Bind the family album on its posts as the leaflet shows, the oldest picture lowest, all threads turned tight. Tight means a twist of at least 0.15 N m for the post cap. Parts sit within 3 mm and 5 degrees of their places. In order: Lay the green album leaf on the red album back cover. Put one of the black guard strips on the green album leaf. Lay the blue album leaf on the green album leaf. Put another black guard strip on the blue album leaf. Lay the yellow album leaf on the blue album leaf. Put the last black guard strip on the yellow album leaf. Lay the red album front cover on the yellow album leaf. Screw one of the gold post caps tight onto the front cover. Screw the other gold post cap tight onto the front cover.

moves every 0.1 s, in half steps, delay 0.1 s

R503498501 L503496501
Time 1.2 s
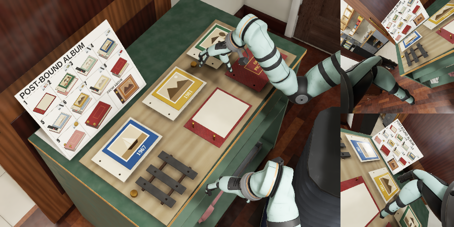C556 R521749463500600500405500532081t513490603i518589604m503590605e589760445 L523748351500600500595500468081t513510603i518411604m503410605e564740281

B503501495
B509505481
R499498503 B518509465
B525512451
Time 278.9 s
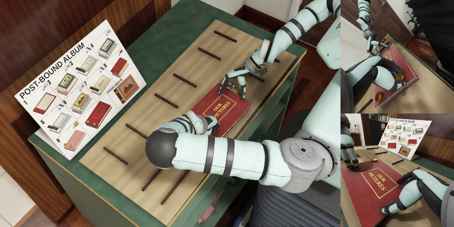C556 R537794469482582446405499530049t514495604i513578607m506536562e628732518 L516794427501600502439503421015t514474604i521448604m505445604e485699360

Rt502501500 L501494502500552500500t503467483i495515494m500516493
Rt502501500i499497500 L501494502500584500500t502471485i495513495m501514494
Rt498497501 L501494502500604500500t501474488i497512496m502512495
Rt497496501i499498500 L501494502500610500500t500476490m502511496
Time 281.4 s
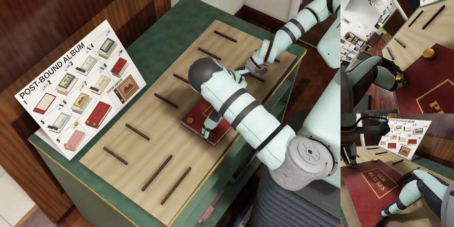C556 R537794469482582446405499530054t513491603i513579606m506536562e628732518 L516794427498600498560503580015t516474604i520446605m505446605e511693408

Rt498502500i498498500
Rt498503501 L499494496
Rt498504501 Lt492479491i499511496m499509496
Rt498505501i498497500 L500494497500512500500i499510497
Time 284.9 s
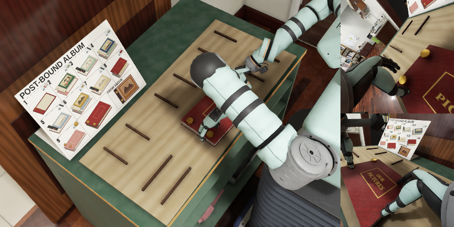C556 R538793470482582446405499530052t512492604i511576606m506536562e628731519 L515790427498600499573502568053t513493604i521429605m505428605e512689408

R516470533i502510499 L471466472500452500500
R520470542i501510498 L460466465500438500500
R524472547i501506499 L453466463500428500500
R524472550 L452464461500424500500
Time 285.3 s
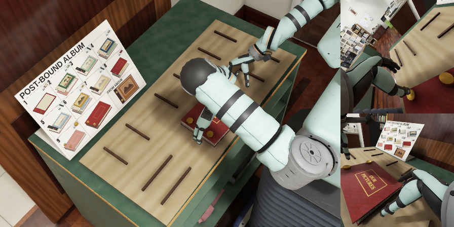C556 R541787479482582446405499531056t513492604i513585605m506536562e632720520 L508783421498600498541502591053t513493604i521429605m505428605e506685400

R524470550 L452464461500426500500
R522470548 L455468462500428500500
R522472544e457392488 L459470463500432500500e479502470
R516478533e459418486 L468476472500448500500e482498464
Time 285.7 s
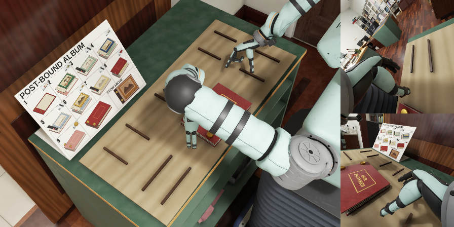C556 R546781491482582446405499531057t513492604i513586605m506536562e633703520 L498776413500600498486502599053t513493604i521429605m505428605e497684386

R512484521e471452489 L478482482500466500500e483506468
R507494509e484480495 L489490489500484500500
L498494497500496500500
hold
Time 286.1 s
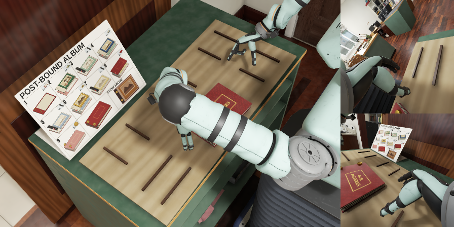C556 R548779496482582446405499531057t513492604i513586605m506536562e629691518 L493773410500600498464502593053t513493604i521429605m505428605e494683379

R502498496
hold
hold
R499496496
R498496494 L502500496
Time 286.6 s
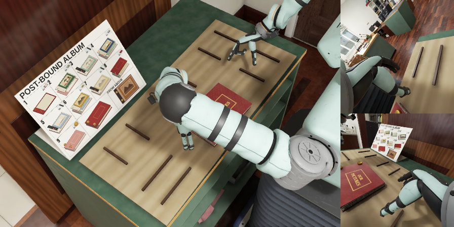C556 R548779496482582446405499530057t513492604i513586605m506536562e628691518 L493773410500600498464502593053t513493604i521429605m505428605e494683379

hold
hold
hold
hold
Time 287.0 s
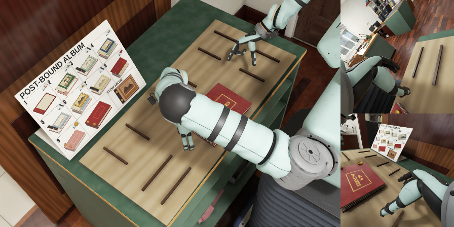C556 R548779495482582446405500530057t513492604i513586605m506536562e628691518 L494774410500600498464502593053t513493604i521429605m505428605e494683379

hold
hold
hold
hold
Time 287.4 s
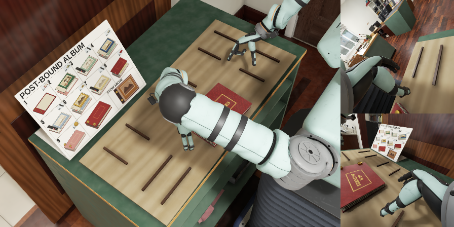C556 R548779495482582446405500530057t513492604i513586605m506536562e628691518 L494774410500600498464502593053t513493604i521429605m505428605e494683379

hold
hold
hold
hold
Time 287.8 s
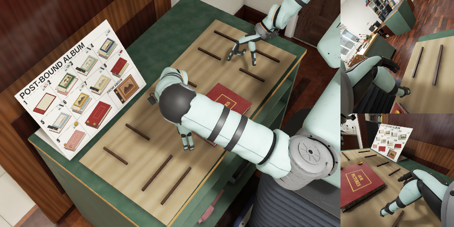C556 R548779495482582446405500530057t513492604i513586605m506536562e628691518 L494774410500600498464502593053t513493604i521429605m505428605e494683379

done
